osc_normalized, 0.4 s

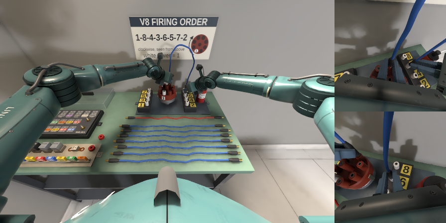R 697 -119 98, 67 38 -64, 50 -87 0, 14. L 712 -10 148, 67 -40 -63, -51 -86 0, 14. Base. Head 0 43. Camera 109 0 461, 73 0 -68, 0 -100 0

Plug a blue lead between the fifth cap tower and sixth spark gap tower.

[-0.020, -0.016, -0.085, -0.060, 0.104, -0.001, 1.00, -0.015, 0.016, -0.092, 0.049, 0.097, -0.002, 1.00, 0.002, 0.000, 0.000, 0.000, 0.000]
